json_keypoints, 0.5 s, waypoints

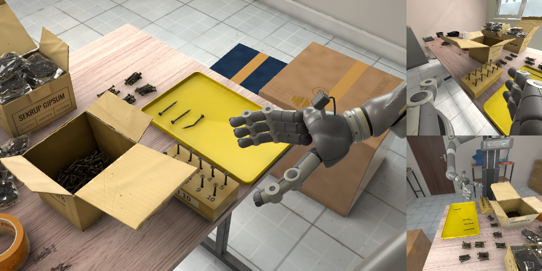R 473 -135 859, 43 83 -35, 87 -48 -7, 144, tips 0 -85 177, 30 82 179, 0 82 179, -30 82 179. Camera 107 292 1487, 54 -44 -72, -61 -79 4
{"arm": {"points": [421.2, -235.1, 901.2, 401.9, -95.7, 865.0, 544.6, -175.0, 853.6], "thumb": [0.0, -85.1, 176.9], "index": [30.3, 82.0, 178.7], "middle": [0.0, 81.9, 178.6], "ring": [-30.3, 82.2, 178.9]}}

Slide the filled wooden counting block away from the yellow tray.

{"arm": {"points": [408.5, -197.4, 924.0, 414.1, -73.0, 868.1, 517.2, -151.4, 855.4], "thumb": [0.0, -71.0, 176.2], "index": [30.3, 60.0, 178.0], "middle": [0.0, 59.3, 177.9], "ring": [-30.3, 61.6, 178.2]}}
